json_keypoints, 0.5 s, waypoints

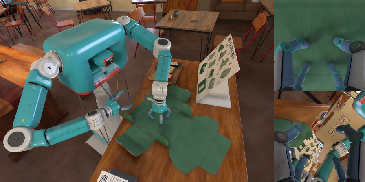R 305 -82 118, -9 96 -26, 10 27 96, 92, tips 0 -53 124, 52 0 124, 0 52 124, -52 0 123. L 489 -5 14, 0 0 -100, -65 76 0, 69, tips 0 45 123, 37 0 122, 0 -37 122, -37 0 122. Base. Camera 768 -484 719, -49 56 -67, 79 60 -8
{"right": {"points": [315.9, -196.8, 149.4, 299.2, -97.0, 64.1, 310.4, -66.3, 171.3], "thumb": [0.0, -53.5, 123.8], "index": [52.4, 0.0, 123.6], "middle": [0.0, 52.0, 123.6], "ring": [-51.8, 0.0, 123.5]}, "left": {"points": [489.5, -5.1, 134.3, 460.5, 29.0, 14.4, 518.5, -38.7, 14.2], "thumb": [0.0, 45.3, 123.1], "index": [36.9, 0.0, 122.1], "middle": [0.0, -37.2, 122.0], "ring": [-36.8, 0.0, 122.1]}, "base": [0.0, 0.0, 0.000]}

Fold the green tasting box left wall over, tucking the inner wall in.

{"right": {"points": [333.4, -199.1, 113.8, 313.2, -94.9, 34.3, 315.5, -71.4, 144.5], "thumb": [0.0, -53.4, 123.8], "index": [54.0, 0.0, 123.5], "middle": [0.0, 53.4, 123.5], "ring": [-53.2, 0.0, 123.4]}, "left": {"points": [488.9, -4.3, 121.0, 454.2, 36.2, 1.1, 523.2, -44.5, 0.9], "thumb": [0.0, 46.3, 123.0], "index": [52.5, 0.0, 122.8], "middle": [0.0, -53.0, 122.9], "ring": [-52.8, 0.0, 122.9]}, "base": [-0.5, 0.0, 0.001]}
